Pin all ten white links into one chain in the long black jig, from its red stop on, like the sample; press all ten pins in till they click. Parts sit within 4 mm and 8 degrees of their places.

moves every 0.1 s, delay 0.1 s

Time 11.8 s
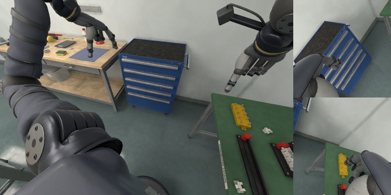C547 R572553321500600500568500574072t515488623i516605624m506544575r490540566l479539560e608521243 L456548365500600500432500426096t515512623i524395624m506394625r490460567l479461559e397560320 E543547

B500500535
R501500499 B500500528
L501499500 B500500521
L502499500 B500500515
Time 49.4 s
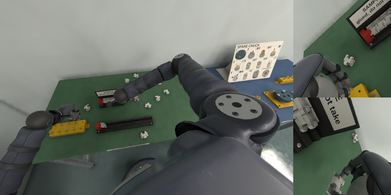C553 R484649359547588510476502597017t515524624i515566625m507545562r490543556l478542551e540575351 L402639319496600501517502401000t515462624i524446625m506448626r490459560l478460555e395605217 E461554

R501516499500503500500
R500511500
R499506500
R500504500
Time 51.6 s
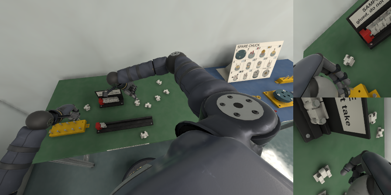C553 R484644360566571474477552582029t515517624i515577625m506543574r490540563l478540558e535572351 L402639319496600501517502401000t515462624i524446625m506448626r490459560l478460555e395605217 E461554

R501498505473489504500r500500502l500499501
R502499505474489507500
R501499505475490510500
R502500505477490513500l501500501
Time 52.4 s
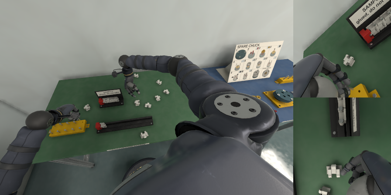C553 R484643364561559448440578518028t515517624i515577625m506543574r490540566l479539560e538576350 L402639319496600501517502401000t515462624i524446625m506448626r490459560l478460555e395605217 E461554

R503501504487492524500
R504503504489494526500
R504504504492495527500
R504505504495496528500
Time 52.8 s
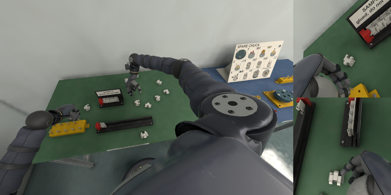C553 R485644365545568442415552495028t515517624i515577625m506543574r490540566l479539560e544580349 L402639319496600501517502401000t515462624i524446625m506448626r490459560l478460555e395605217 E461554

R504506504497497528500
R504509502500498526500
R504513500502500522500
R503516498501500515500
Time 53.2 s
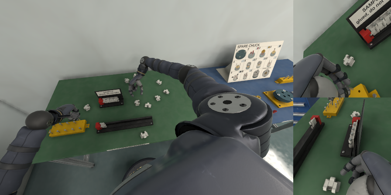C553 R485647367518578440402514489028t515517624i515577625m506543574r490540566l479539560e552586346 L402639319496600501517502401000t515462624i524446625m506448626r490459560l478460555e395605217 E461554

R502515497501500508500
R500510497
R500504499500500501500
hold
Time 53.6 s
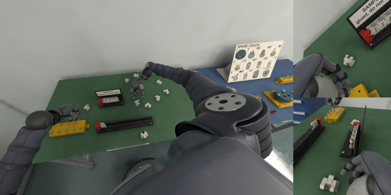C553 R486653366506581442401500489028t515517624i515577625m506543574r490540566l479539560e555590343 L402639319496600501517501401000t515462624i524446625m506448626r490459560l478460555e395605217 E461554

hold
R500503497t500504500i500496500
R499507495t500505500i500495500
R499510494i500495500e501501498
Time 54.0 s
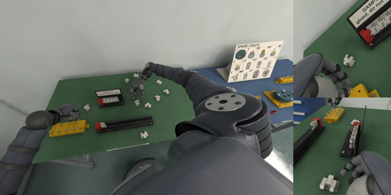C553 R486654365506581441401499489028t515517624i515577626m506543574r490540566l479539560e555590343 L402639319496600501517502401000t515462624i524446625m506448626r490459560l478460555e395605217 E461554

R500510493t500504500i500495500
R501507494500501500500t500503500i500495500
R501505496t500503500i500494500
Rt500504500i500494500
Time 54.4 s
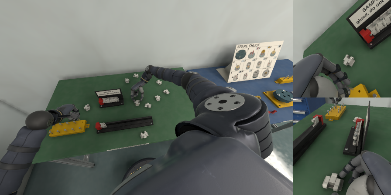C553 R486658363505581441401499490019t515522624i515571626m506543574r490540566l479539560e555592342 L402639319496600501517502401000t515462624i524446625m506448626r490459560l478460555e395605217 E461554

Ri500494500
Rt500504500i500494500
Rt499504500i500494500
Rt499499500i500493500
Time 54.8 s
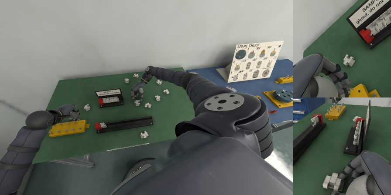C553 R486658362505581441400499490013t515526624i516564626m506543574r490540566l479539560e556592342 L402639319496600501517501401000t515462624i524446625m506448626r490459560l478460555e395605217 E461554

Rt500502500i500496499
Rt501507498i501493497m500501499r500500499l500500499
R500500500t502514497i502491496m501500497r500500497l500500497
R500496500t501513497
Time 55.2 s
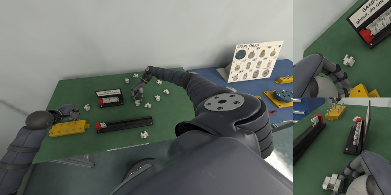C553 R486658363505581441400499490013t515525625i515561626m506543574r490540566l479539560e556592342 L402639319496600501517502401000t515462624i524446625m506448626r490459560l478460555e395605217 E461554

R500491500t501508498i501494498m500500497r500500497l501500497
R500484500t500505499i500494499m500500497r500500497l501501498
R500479499m500500497l500500498
R500485499m500500497r500501498l500501498
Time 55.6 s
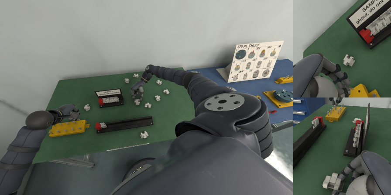C553 R486654362505581441400499490011t515527624i516563626m506544570r490540562l479540556e558590342 L402639319496600501517501401000t515462624i524446625m506448626r490459560l478460555e395605217 E461554

R500494500
hold
hold
hold
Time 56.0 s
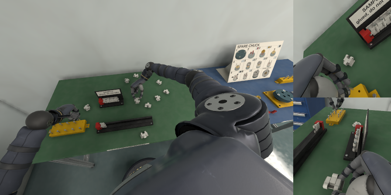C553 R486650363505581442400499490012t515526624i515562626m506544567r490541560l479541554e559589343 L402639319496600501517502401000t515462624i524446625m506448626r490459560l478460555e395605217 E461554

hold
R500500499
hold
R500501499
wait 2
